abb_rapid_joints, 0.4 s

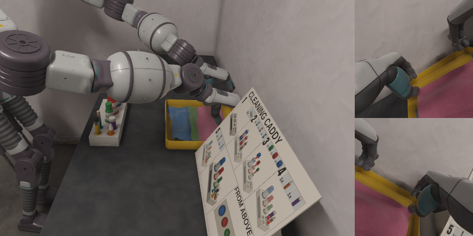R joints 76 42 -75 71 31 -36 54, 936 -314 80, 28 1 -96, 96 -1 28, 28, tips 21 34 153, 30 82 154, 6 82 154. L joints 84 7 -88 59 19 -54 76, 935 -117 80, 27 0 -96, -96 1 -27, 28, tips 22 -34 153, 30 -82 154, 6 -82 155. Torso joints 529. Base. Camera 686 -1106 611, 6 84 -54, 100 -4 6
T_ROB_R: MoveAbsJ [76.3,42.4,-75.4,71.5,30.9,-35.6,53.8], vmax, fine, tool0;
T_ROB_R: g_MoveTo 27.8;
T_ROB_R: Set_thumb [21.5,33.8,153.3];
T_ROB_R: Set_index [29.5,81.7,154.3];
T_ROB_R: Set_middle [6.0,82.3,154.2];
T_ROB_L: MoveAbsJ [83.5,6.6,-87.9,58.7,19.3,-54.0,75.9], vmax, fine, tool0;
T_ROB_L: g_MoveTo 28.0;
T_ROB_L: Set_thumb [21.8,-33.7,153.0];
T_ROB_L: Set_index [29.7,-82.0,154.5];
T_ROB_L: Set_middle [6.0,-82.2,154.9];
Set_torso [528.8];
Set_base [0.0,0.0,0.0];

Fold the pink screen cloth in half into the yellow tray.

T_ROB_R: MoveAbsJ [75.3,45.2,-73.1,77.5,26.2,-37.5,57.2], vmax, fine, tool0;
T_ROB_R: g_MoveTo 28.1;
T_ROB_R: Set_thumb [21.4,33.3,153.3];
T_ROB_R: Set_index [29.5,81.8,154.3];
T_ROB_R: Set_middle [6.1,83.1,154.7];
T_ROB_L: MoveAbsJ [84.8,9.1,-88.4,65.4,16.6,-57.3,78.9], vmax, fine, tool0;
T_ROB_L: Set_thumb [21.6,-33.4,153.2];
T_ROB_L: Set_index [29.8,-82.1,154.6];
T_ROB_L: Set_middle [6.0,-82.9,154.5];
Set_base [-0.2,0.1,0.0];
